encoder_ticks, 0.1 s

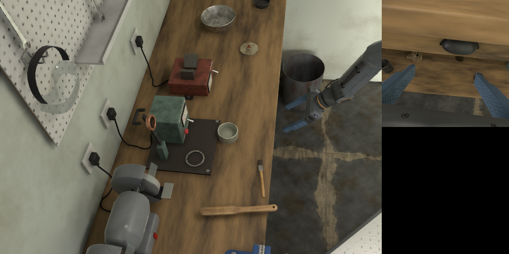R joints 3 44 115 -71 -35 -148, 707 114 60, 51 51 -69, 69 -73 -3, 120. Torso joints 590. Camera -90 925 1510, 56 -25 -79, -56 -82 -14
2080,2545,3351,1244,1654,362,120,590

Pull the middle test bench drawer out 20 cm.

2100,2598,3310,1274,1610,298,120,590
